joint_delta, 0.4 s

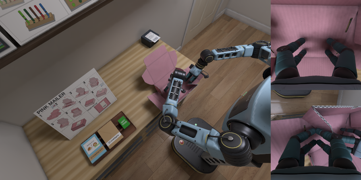R joints 32 53 -55 113 74 -64 -40, 404 -116 840, 4 50 -87, 8 86 50, 0, tips 18 -7 130, 19 6 130, -19 9 130, -19 -5 130. L joints 52 15 -73 87 48 -89 -29, 457 9 819, 10 -1 -100, 8 100 0, 54, tips 19 35 131, 19 -35 131, -19 -35 131, -19 35 131. Torso joints 719. Base. Camera 255 477 1774, 37 -27 -89, -71 -70 -8

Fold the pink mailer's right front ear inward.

R524443460498435436580500t500502499i500498498m500497498r500503499 L494499492495489510503502t501499501i500497501m500500500 B500500500
